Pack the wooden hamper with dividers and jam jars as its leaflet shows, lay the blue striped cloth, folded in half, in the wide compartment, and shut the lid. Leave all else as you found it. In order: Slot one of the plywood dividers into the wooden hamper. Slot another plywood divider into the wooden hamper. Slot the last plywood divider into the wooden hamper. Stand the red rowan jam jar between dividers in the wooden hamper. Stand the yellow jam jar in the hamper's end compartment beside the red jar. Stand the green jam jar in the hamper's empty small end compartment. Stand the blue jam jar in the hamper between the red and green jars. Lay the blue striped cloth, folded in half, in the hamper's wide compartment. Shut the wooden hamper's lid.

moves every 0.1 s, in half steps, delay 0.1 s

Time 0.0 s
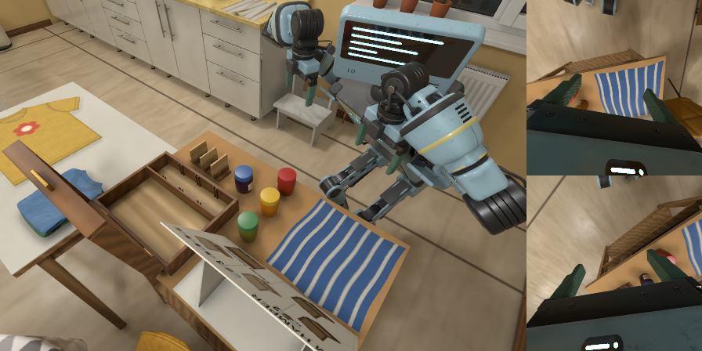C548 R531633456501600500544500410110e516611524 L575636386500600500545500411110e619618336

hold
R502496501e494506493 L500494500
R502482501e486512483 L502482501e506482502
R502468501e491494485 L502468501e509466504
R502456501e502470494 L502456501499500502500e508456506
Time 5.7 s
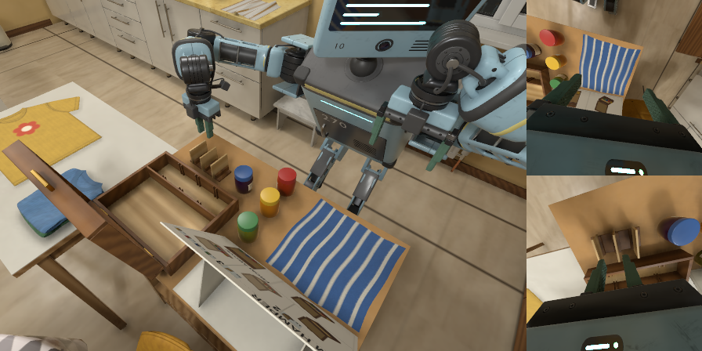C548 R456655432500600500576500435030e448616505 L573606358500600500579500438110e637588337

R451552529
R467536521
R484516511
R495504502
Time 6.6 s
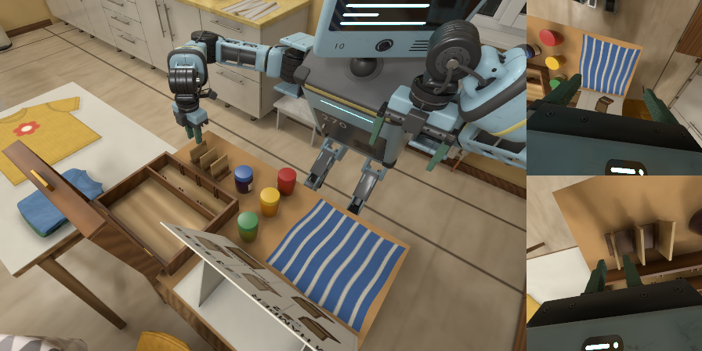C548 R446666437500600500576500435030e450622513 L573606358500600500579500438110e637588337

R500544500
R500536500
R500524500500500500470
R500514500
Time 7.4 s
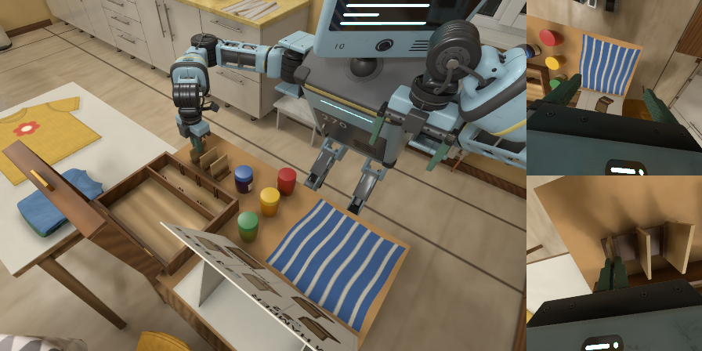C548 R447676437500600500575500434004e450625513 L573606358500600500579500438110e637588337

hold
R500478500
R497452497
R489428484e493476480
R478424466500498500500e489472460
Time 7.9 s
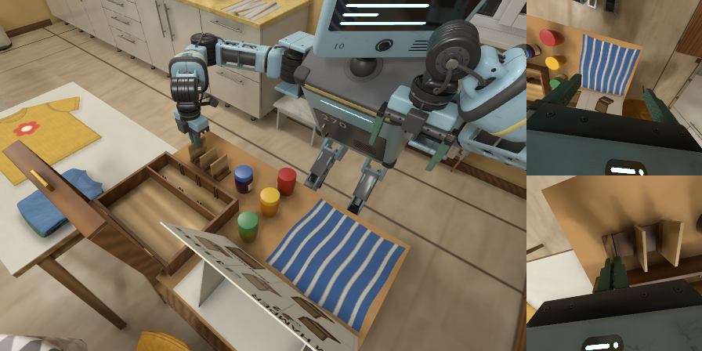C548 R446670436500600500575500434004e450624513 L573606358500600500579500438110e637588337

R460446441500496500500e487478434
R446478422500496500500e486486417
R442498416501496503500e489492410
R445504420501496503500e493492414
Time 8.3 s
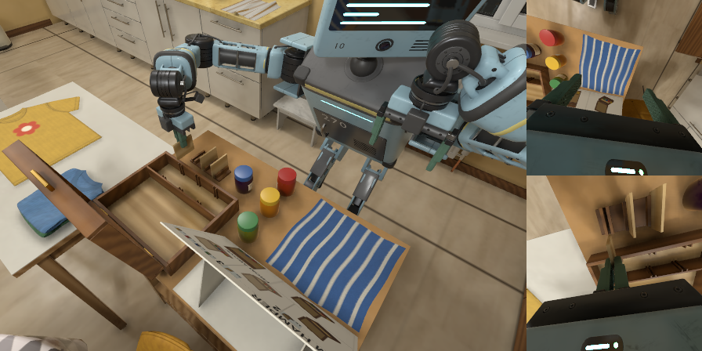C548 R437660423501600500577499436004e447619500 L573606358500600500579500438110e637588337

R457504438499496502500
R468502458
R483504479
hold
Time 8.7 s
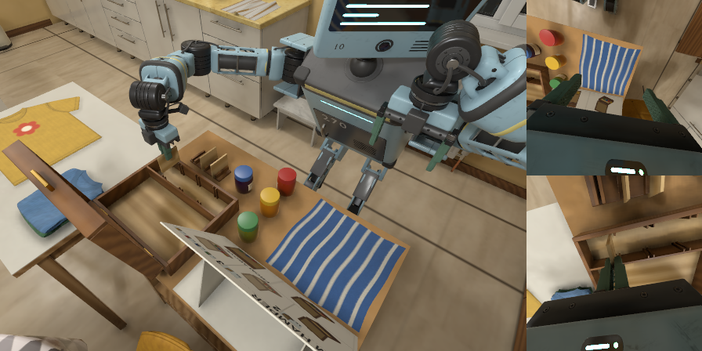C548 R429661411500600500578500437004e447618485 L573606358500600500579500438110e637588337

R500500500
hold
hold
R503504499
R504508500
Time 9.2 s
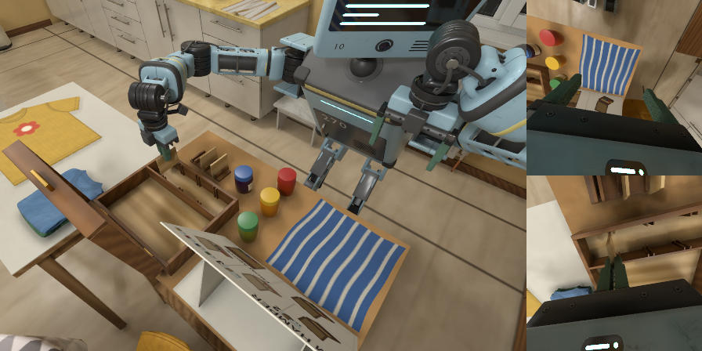C548 R429661411500600500578500437004e447618484 L573606358500600500579500438110e637588337

R504510500500502500500
R502510501
R500510500
R500510500
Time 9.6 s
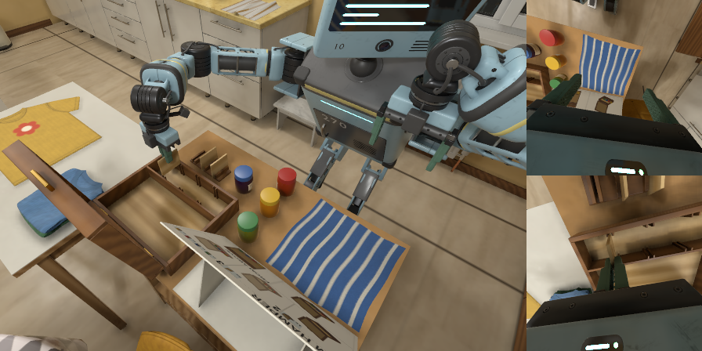C548 R430663411500600500577500437004e447619485 L573606358500600500579500438110e637588337

R500512500
R500510500
R500506500
hold
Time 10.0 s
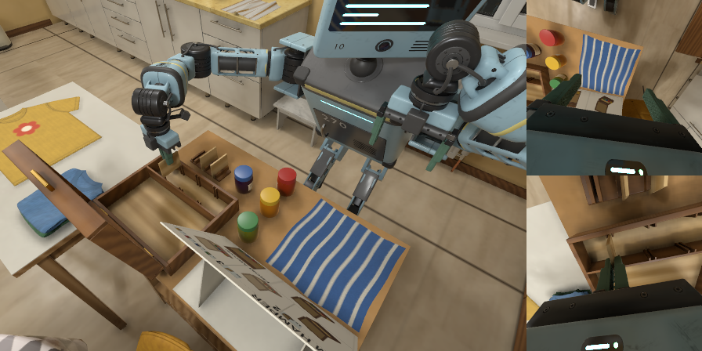C548 R429665411500600500577500437004e447620485 L573606358500600500579500438110e637588337

hold
hold
R500514500
R500528500
R498540499
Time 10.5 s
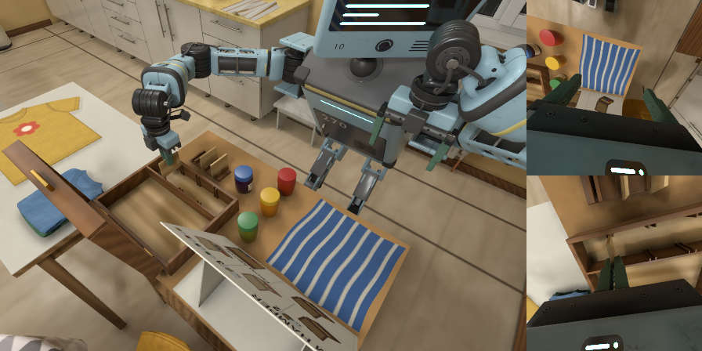C548 R430666411500600500577500437004e447620485 L573606358500600500579500438110e637588337

R499542497
R501536498
R501526498
R500514500
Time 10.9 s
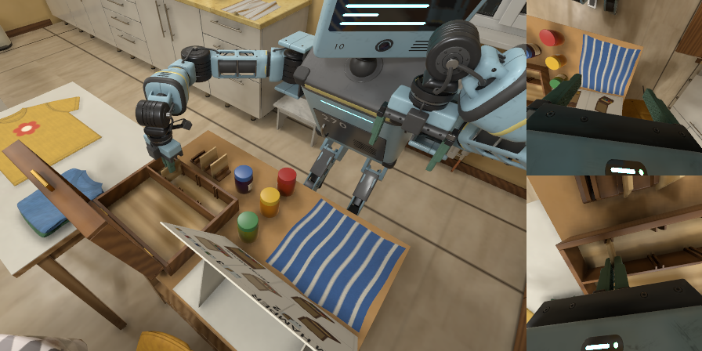C548 R429674411500600500577500437004e446624485 L573606358500600500579500438110e637588337

hold
hold
R500500500500500500526
hold
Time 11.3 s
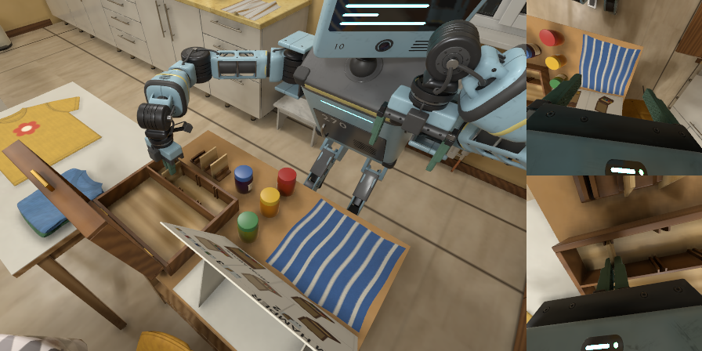C548 R429676411500600500577500437004e446624485 L573606358500600500579500438110e637588337

hold
hold
hold
hold
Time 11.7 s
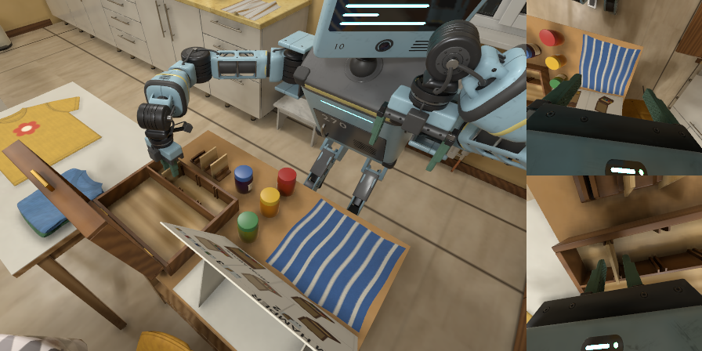C548 R429676411500600500577500437030e446624485 L573606358500600500579500438110e637588337

R500476500
R504454502
R522440514
R546446531e500474535
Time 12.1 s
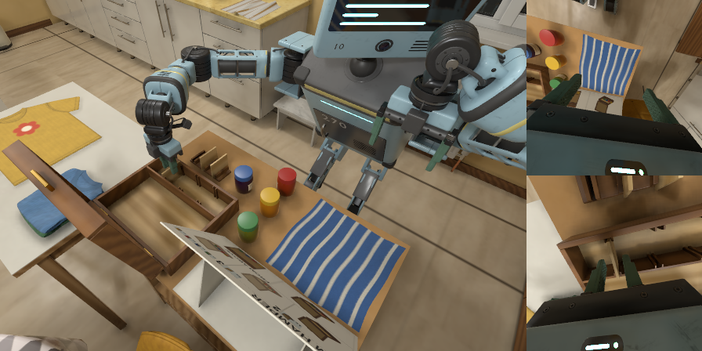C548 R430671411500600500577500437030e446623485 L573606358500600500579500438110e637588337

R566466544500502500500
R580488552
R584498554501502498500
R577500549
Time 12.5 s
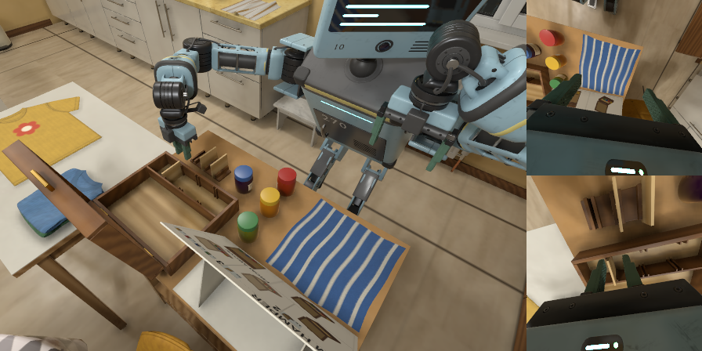C548 R442664419499600500577501436030e447620495 L573606358500600500579500438110e636588337

R559502539501502498500
R543500527
R522500514
hold
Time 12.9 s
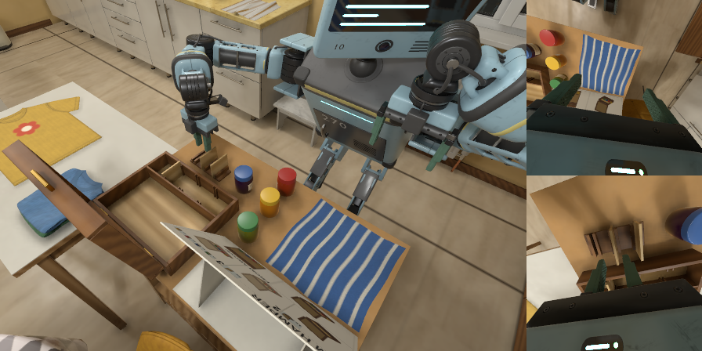C548 R456664428499600500576501435030e448621503 L573606358500600500579500438110e636588337

hold
hold
R500516500500502500500
R499532502500504500500
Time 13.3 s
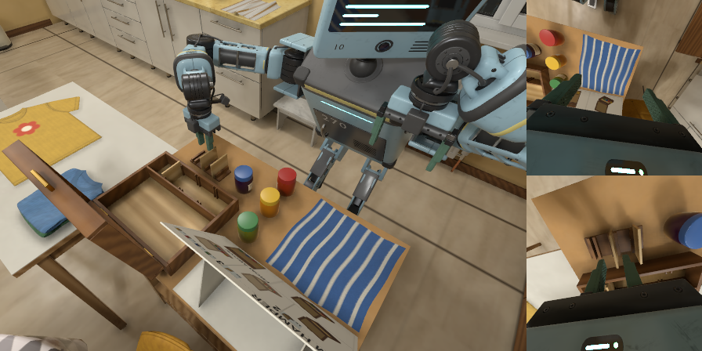C548 R456664428500600500576500435030e448621503 L573606358500600500579500438110e636588337

R498546504
R499548502e500508509
R500540500
R500526500498500499470
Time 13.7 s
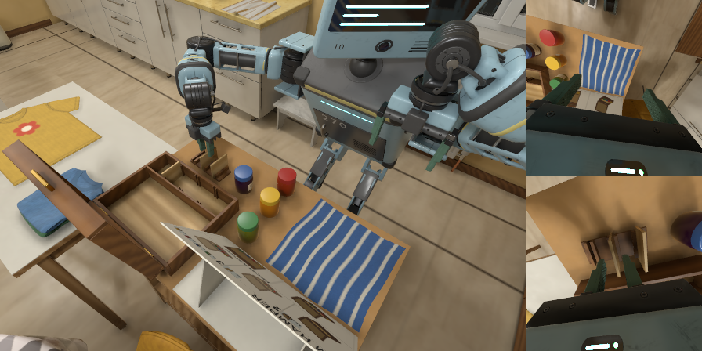C548 R456672429500600500575500434030e448623504 L573606358500600500579500438110e637588337

R500516500
R500508500500500500500
hold
hold
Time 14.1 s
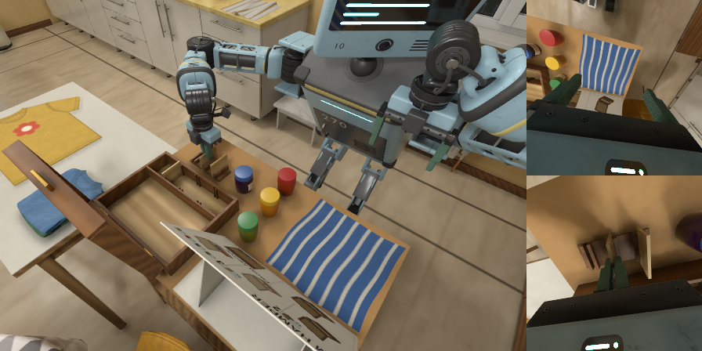C548 R456676428500600500575500434004e448624505 L573606358500600500579500438110e637588337

R499482502
R498458499
R496430494
R494418484
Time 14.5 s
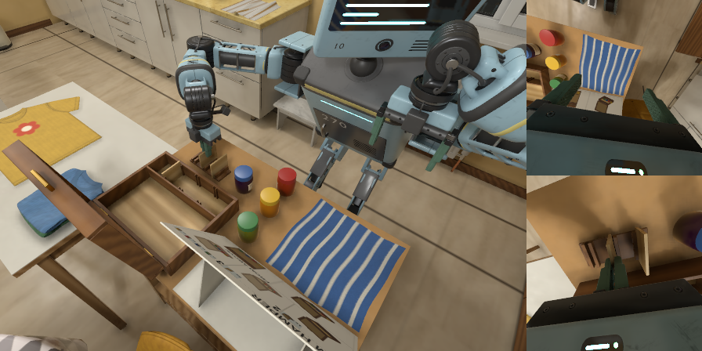C548 R456672429500600500575500434004e448623505 L573606358500600500579500438110e637588337

R485432459
R474456430500498500500e495476430
R467480414e497478416
R465496409499496502500
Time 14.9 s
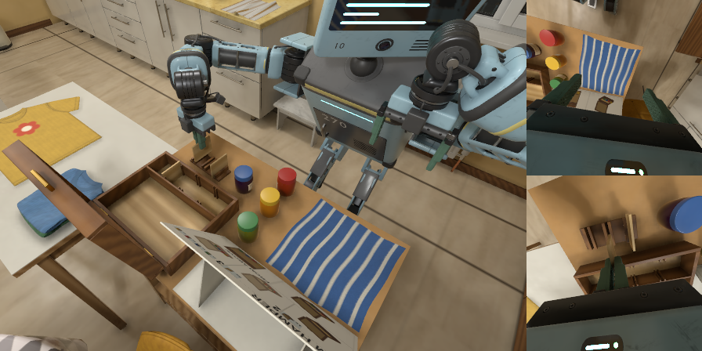C548 R453658420500600500575500434004e447618495 L573606359500600500579500438110e637588337

R466504413499496502500
R469508421
R478518445499498502500
R489528471
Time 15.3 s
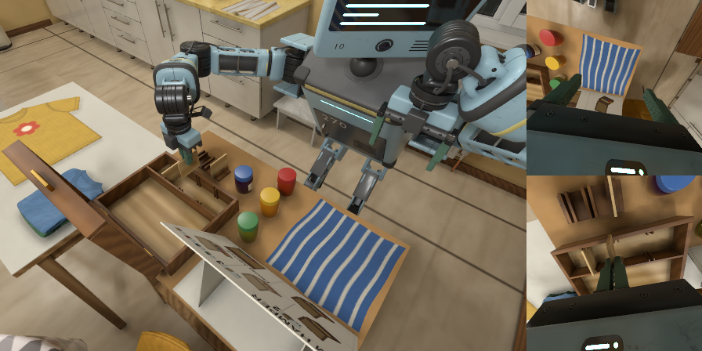C548 R446658402501600500577500436004e448616477 L573606358500600500579500438110e637588337

R495522491
hold
hold
hold
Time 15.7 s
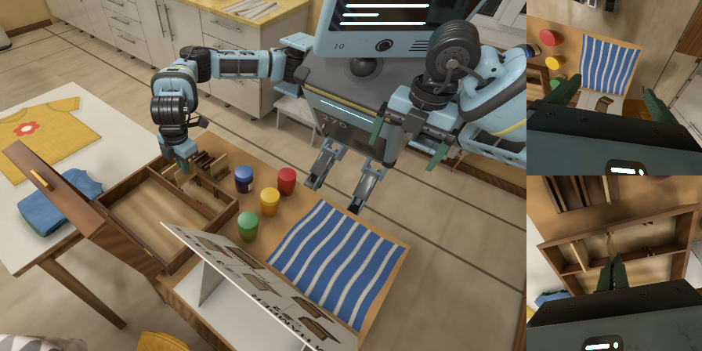C548 R444662398500600500577500436004e448618474 L573606358500600500579500438110e637588337

R502502501
R501506503
R501510503
R502512501
R502512501
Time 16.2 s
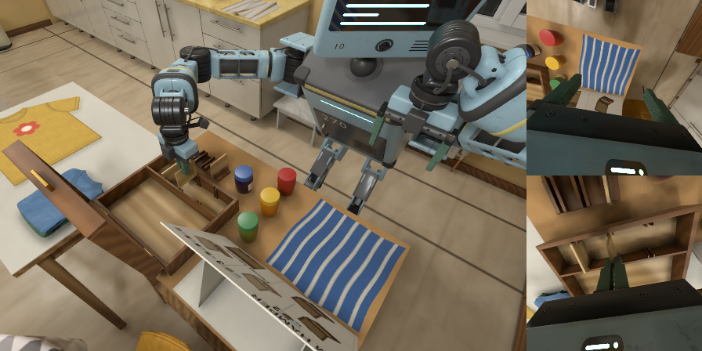C548 R445663398500600500577500436004e448618474 L573606358500600500579500438110e637588337

R500512500
R500508500
hold
R500500500
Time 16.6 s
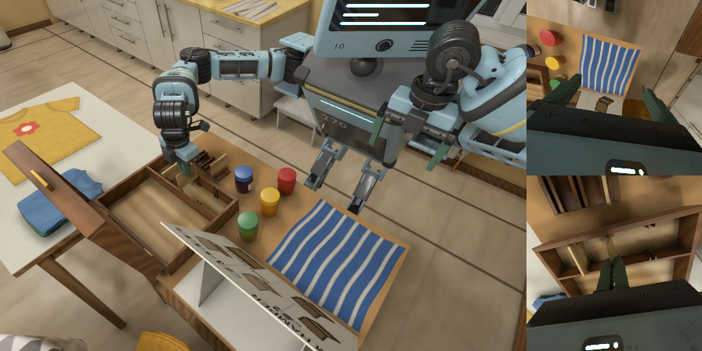C548 R445665399500600500577500436004e448619475 L573606358500600500579500438110e637588337

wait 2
R500514500
R500528500
R498538499
R498542499
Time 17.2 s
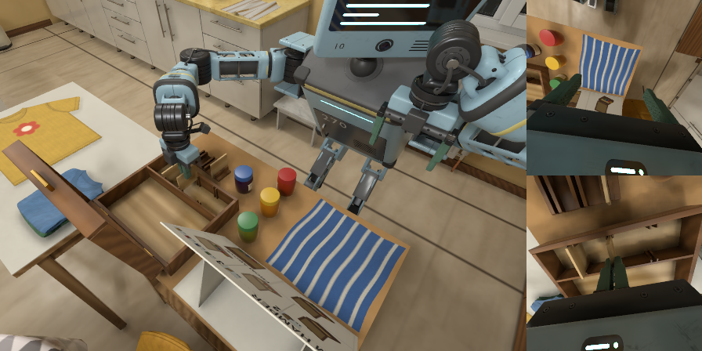C548 R445668398500600500577500436004e448621475 L573606358500600500579500438110e637588337

R498536499
R498528499
R501514498
R501506498499500502500
